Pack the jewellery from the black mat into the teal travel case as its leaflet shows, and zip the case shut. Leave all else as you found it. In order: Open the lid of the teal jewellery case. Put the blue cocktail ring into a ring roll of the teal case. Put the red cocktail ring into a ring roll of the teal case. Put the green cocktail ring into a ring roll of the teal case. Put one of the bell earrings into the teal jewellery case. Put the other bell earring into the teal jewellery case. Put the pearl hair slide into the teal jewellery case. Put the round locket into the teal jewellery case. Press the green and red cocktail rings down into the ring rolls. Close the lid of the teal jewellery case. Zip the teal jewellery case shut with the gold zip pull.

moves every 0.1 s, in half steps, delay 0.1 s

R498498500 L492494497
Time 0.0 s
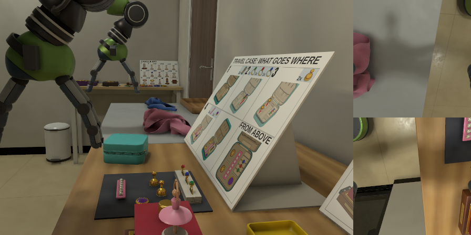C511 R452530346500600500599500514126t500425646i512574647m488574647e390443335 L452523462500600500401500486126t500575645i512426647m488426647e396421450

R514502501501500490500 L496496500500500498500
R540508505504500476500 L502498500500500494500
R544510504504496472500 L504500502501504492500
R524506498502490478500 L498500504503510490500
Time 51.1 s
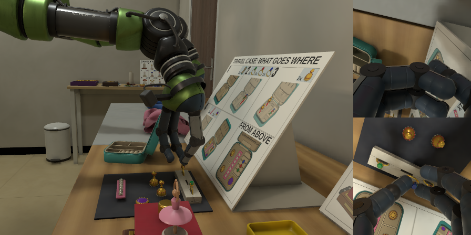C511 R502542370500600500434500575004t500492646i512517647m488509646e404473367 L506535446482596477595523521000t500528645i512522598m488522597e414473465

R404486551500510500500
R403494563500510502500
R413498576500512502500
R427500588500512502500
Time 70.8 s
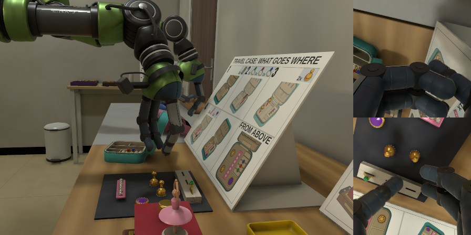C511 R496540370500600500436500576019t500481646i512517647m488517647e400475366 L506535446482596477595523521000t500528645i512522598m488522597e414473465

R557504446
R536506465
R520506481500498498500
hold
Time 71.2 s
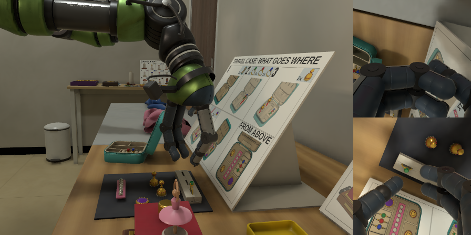C511 R508541359500600500433500574019t500481646i512517647m488517647e411471364 L506535446482596477595523521000t500528645i512522598m488522597e414473465

hold
hold
hold
hold
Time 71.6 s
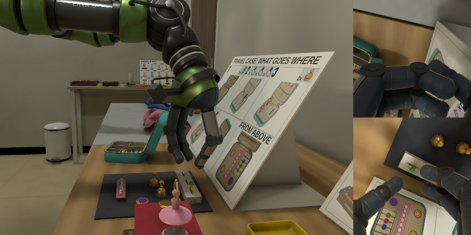C511 R508541358500600500432500574019t500481646i512517647m488517647e411470363 L506535446482596477595523521000t500528645i512522598m488522597e414473465

hold
hold
hold
hold
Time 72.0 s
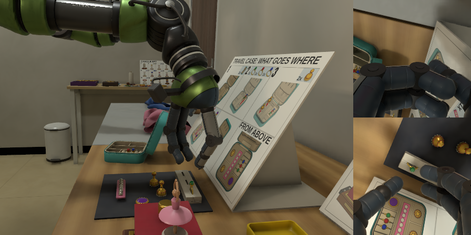C511 R508541359500600500432500574019t500481646i512517647m488517647e411470363 L506535446482596477595523521000t500528645i512522598m488522597e414473465

R496508499
R496520499
R496536499
R496546499
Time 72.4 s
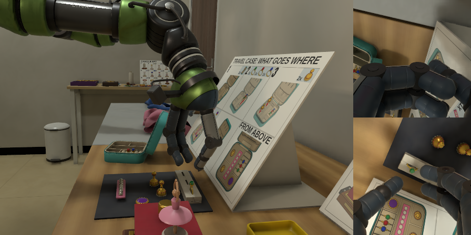C511 R508542358500600500432500574019t500481646i512517647m488517647e411470363 L506535446482596477595523521000t500528645i512522598m488522597e414473465

R496544499
R498536498
R498524498
R498516498
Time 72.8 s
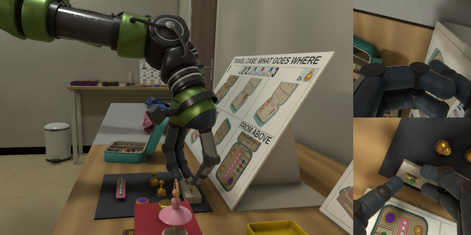C511 R508551358500600500432500574019t500481646i512517647m488517647e413469364 L506535446482596477595523521000t500528645i512522598m488522597e414473465

hold
R498502500
hold
hold
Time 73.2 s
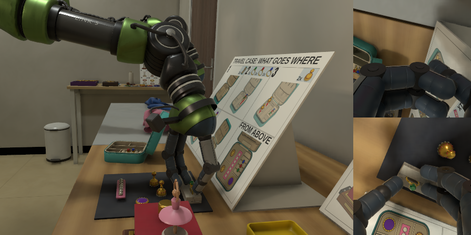C511 R508552358500600500432500574019t500481646i512517647m488517647e414469364 L506535446482596477595523521000t500528645i512522598m488522597e414473465

hold
hold
Rt500503501m500494499
hold
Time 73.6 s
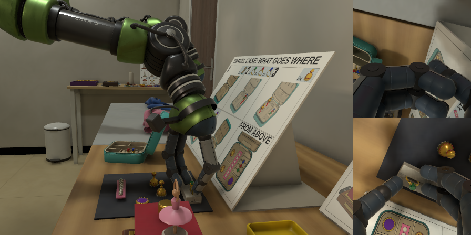C511 R508552358500600500432500574019t500481646i512517647m488517647e414469364 L506535446482596477595523521000t500528645i512522598m488522597e414473465

Rt500504501
Rt500505499m500494498
Rt500506499m500494498
Rt500506499
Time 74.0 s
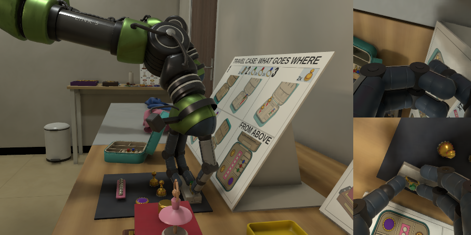C511 R508552358500600500432500574011t500486646i512517647m488510645e414469364 L506535446482596477595523521000t500528645i512522598m488522597e414473465

Rm500495499
Rt500505499m500495499
Rt500507498m500495498
Rt500508497m500494497
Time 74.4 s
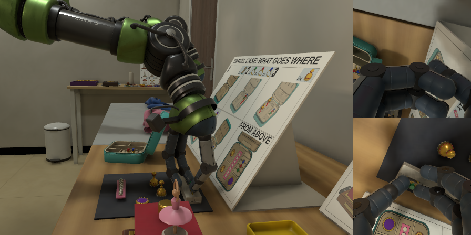C511 R508552358500600500432500574006t500489646i512517647m488508645e414469364 L506535446482596477595523521000t500528645i512522598m488522597e414473465

Rt500508497
hold
Rt500507497
hold
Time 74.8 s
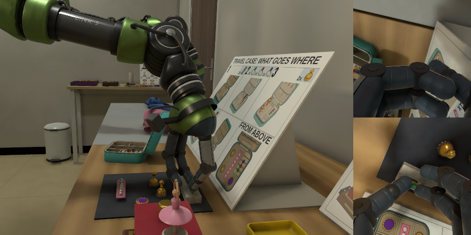C511 R508552358500600500432500574005t500491646i512517647m488509645e414469364 L506535446482596477595523521000t500528645i512522598m488522597e414473465

hold
hold
R498496500
R498490500
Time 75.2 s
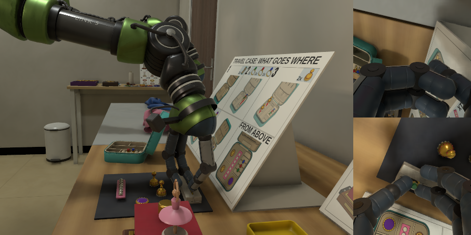C511 R508552358500600500432500574004t500492645i512517647m488509645e414469364 L506535446482596477595523521000t500528645i512522598m488522597e414473465

R496474501
R493458505
R482444518500502500500
R468442534500504500500
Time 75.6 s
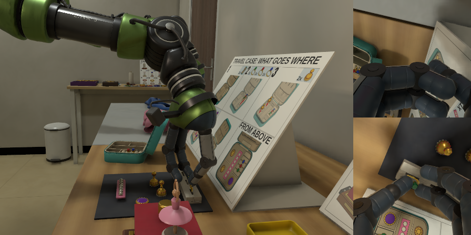C511 R507548359500600500433500574004t500492645i512517647m488509645e411471364 L506535446482596477595523521000t500528645i512522598m488522597e414473465

R449454557500506500500
R432470578500508500500
R418486594500510502500
R412494600500510502500
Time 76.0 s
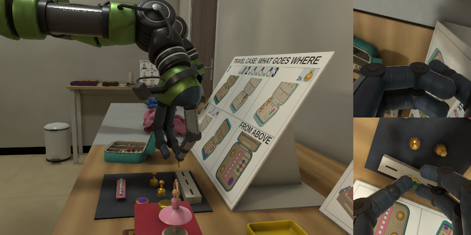C511 R499540369501600500435501576004t500492645i512517647m488509645e401474366 L506535446482596477595523521000t500528645i512522598m488522597e414473465

R411498605500510502500
R411500605500510500500
R411500605500512500500
R410502601500512502500
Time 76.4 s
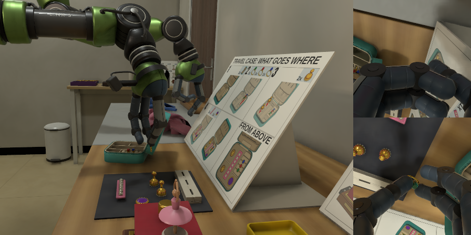C511 R486540385501600500440501580004t500492645i512517647m488509645e394476369 L506535446482596477595523521000t500528645i512522598m488522597e414473465

R421504589500510502500
R435508573500508502500
R454510550
R472510530
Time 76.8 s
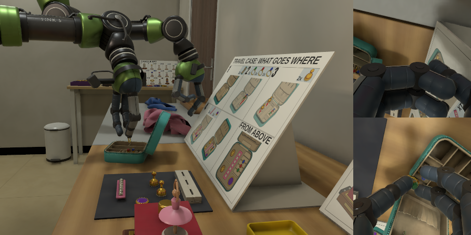C511 R471541402501600499445501584004t500492645i512517647m488509645e388477371 L506535446482596477595523521000t500528645i512522598m488522597e414473465

R486506514
hold
hold
hold
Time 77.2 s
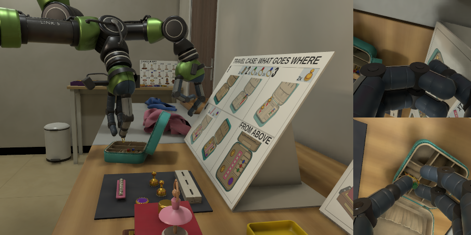C511 R469542405500600499446501584004t500492645i512517647m488509645e388477372 L506535446482596477595523521000t500528645i512522598m488522597e414473465

hold
hold
hold
hold
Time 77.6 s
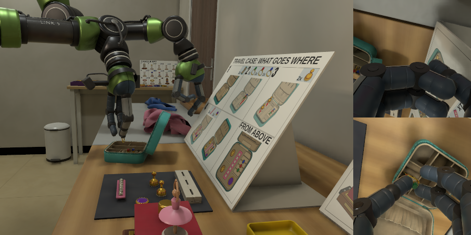C511 R469542405500600500445500584004t500492645i512517647m488509645e388477372 L506535446482596477595523521000t500528645i512522598m488522597e414473465

hold
hold
hold
hold
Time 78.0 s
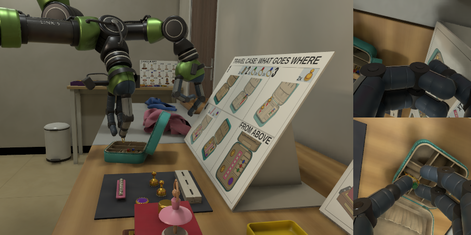C511 R469542405500600500445500584004t500492645i512517647m488509645e388477372 L506535446482596477595523521000t500528645i512522598m488522597e414473465

hold
hold
R500508500
R502518500
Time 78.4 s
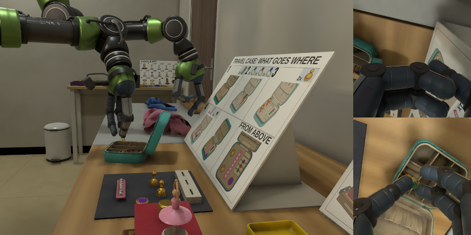C511 R469542405500600500445500584004t500492645i512517647m488509645e388477372 L506535446482596477595523521000t500528645i512522598m488522597e414473465

R502528500
R502532500
R500530500
R500522500
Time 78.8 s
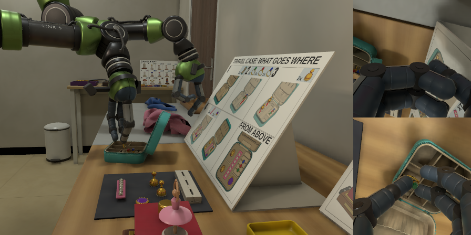C511 R469546405500600499445500584004t500492645i512517647m488509645e389477372 L506535446482596477595523521000t500528645i512522598m488522597e414473465

R498516498
R498510498
hold
Rt500496501m500496499
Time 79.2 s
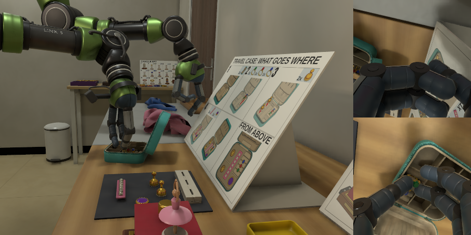C511 R469550405500600499446500584000t500496644i512517647m488505643e390477373 L506535446482596477595523521000t500528645i512522598m488522597e414473465

hold
hold
Rt500498501
hold
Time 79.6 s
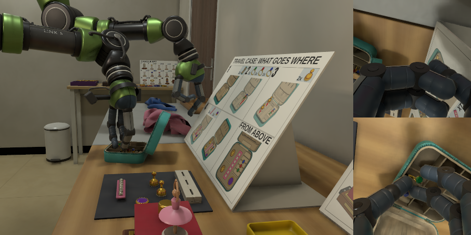C511 R470550405500600500446500584001t500492645i512518647m488503643e390477373 L506535446482596477595523521000t500528645i512522598m488522597e414473465

hold
hold
hold
hold
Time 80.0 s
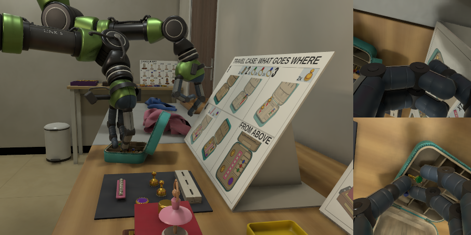C511 R470550405500600500445500584002t500491646i512518647m488503643e390477373 L506535446482596477595523521000t500528645i512522598m488522597e414473465

hold
hold
hold
hold
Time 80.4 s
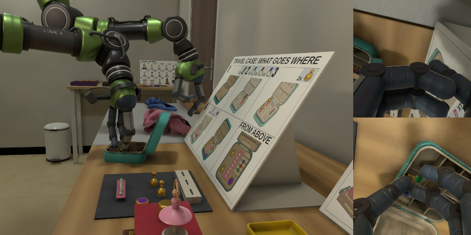C511 R470550405500600500445500584002t500491646i512518647m488503643e390477373 L506535446482596477595523521000t500528645i512522598m488522597e414473465

hold
hold
hold
hold
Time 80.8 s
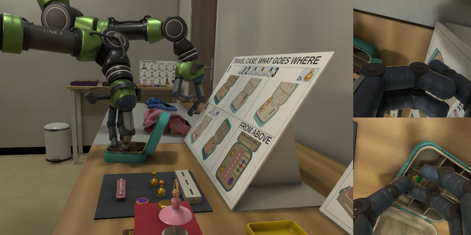C511 R470550405500600500445500584002t500491646i512518647m488503643e390477373 L506535446482596477595523521000t500528645i512522598m488522597e414473465

hold
hold
hold
hold
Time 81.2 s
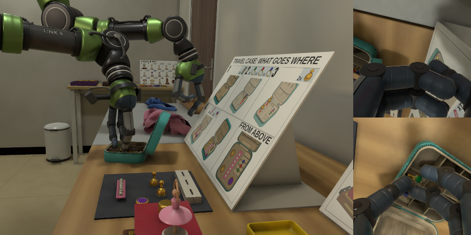C511 R470550405500600500445500584002t500491646i512518647m488503643e390477373 L506535446482596477595523521000t500528645i512522598m488522597e414473465

hold
hold
hold
hold
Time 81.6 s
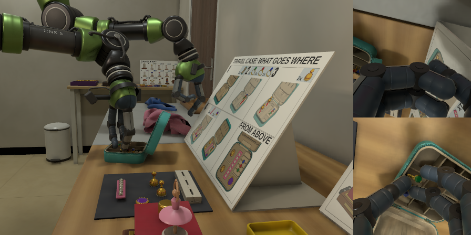C511 R470550405500600500445500584002t500491646i512518647m488503643e390477373 L506535446482596477595523521000t500528645i512522598m488522597e414473465

hold
hold
hold
hold
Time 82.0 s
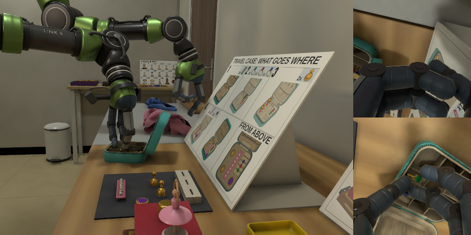C511 R470550405500600500445500584002t500491646i512518647m488503643e390477373 L506535446482596477595523521000t500528645i512522598m488522597e414473465

hold
hold
hold
hold
